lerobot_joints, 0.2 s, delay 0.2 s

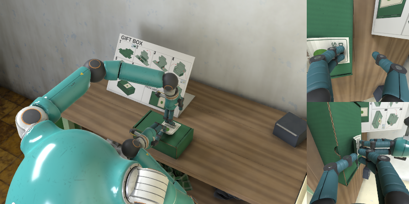R joints 52 22 -52 130 -29 -101 59, 491 -42 864, 92 -3 -39, 39 -2 92, 1, tips 0 -10 144, 12 8 146, -12 8 147. L joints 122 28 -92 68 90 -71 -114, 616 -44 861, 26 -2 -96, 96 -4 26, 67, tips 0 44 146, 12 -40 147, -12 -41 147. Torso joints 396. Base. Camera -531 -625 2032, 65 39 -65, 52 -86 0
{"right_j1.pos": 52.2, "right_j2.pos": 21.6, "right_j3.pos": -51.6, "right_j4.pos": 130.3, "right_j5.pos": -29.4, "right_j6.pos": -100.7, "right_j7.pos": 58.7, "right_grip.pos": 1, "right_thumb_x.pos": 0.0, "right_thumb_y.pos": -9.9, "right_thumb_z.pos": 143.9, "right_index_x.pos": 11.5, "right_index_y.pos": 8.1, "right_index_z.pos": 146.3, "right_middle_x.pos": -11.5, "right_middle_y.pos": 8.2, "right_middle_z.pos": 146.5, "left_j1.pos": 121.7, "left_j2.pos": 27.7, "left_j3.pos": -91.7, "left_j4.pos": 68.5, "left_j5.pos": 89.8, "left_j6.pos": -71.4, "left_j7.pos": -113.9, "left_grip.pos": 53, "left_thumb_x.pos": 0.0, "left_thumb_y.pos": 44.1, "left_thumb_z.pos": 145.6, "left_index_x.pos": 11.5, "left_index_y.pos": -40.0, "left_index_z.pos": 147.2, "left_middle_x.pos": -11.5, "left_middle_y.pos": -40.8, "left_middle_z.pos": 147.1, "t1.pos": 395.7, "forward.pos": 0.0, "left.pos": 0.0, "turn_left.pos": 0.0}

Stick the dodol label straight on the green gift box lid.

{"right_j1.pos": 51.9, "right_j2.pos": 21.9, "right_j3.pos": -51.4, "right_j4.pos": 129.0, "right_j5.pos": -29.2, "right_j6.pos": -99.1, "right_j7.pos": 59.4, "right_grip.pos": 1, "right_thumb_x.pos": 0.0, "right_thumb_y.pos": -10.3, "right_thumb_z.pos": 144.3, "right_index_x.pos": 11.5, "right_index_y.pos": 8.2, "right_index_z.pos": 146.2, "right_middle_x.pos": -11.5, "right_middle_y.pos": 8.3, "right_middle_z.pos": 146.5, "left_j1.pos": 121.6, "left_j2.pos": 29.3, "left_j3.pos": -92.5, "left_j4.pos": 74.7, "left_j5.pos": 87.6, "left_j6.pos": -70.2, "left_j7.pos": -108.7, "left_grip.pos": 64, "left_thumb_x.pos": 0.0, "left_thumb_y.pos": 44.4, "left_thumb_z.pos": 145.6, "left_index_x.pos": 11.5, "left_index_y.pos": -52.4, "left_index_z.pos": 147.0, "left_middle_x.pos": -11.5, "left_middle_y.pos": -52.5, "left_middle_z.pos": 147.0, "t1.pos": 395.2, "forward.pos": -0.1, "left.pos": 0.1, "turn_left.pos": 0.0}
